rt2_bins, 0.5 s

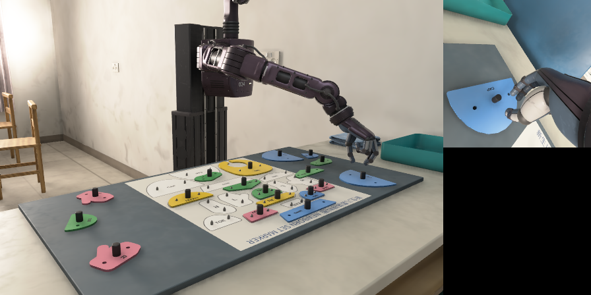R 657 -262 74, 0 0 -100, 98 19 0, 22, tips 13 22 104, 20 57 105, 5 56 105, -8 34 55, -18 33 50. Base. Camera 923 -1258 333, -57 79 -23, 81 59 0

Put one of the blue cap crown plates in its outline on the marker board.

0 132 141 120 128 129 139 185 128 128 128 128 128 128 128 128 128 128 128 128 128 128 128 128 128 128
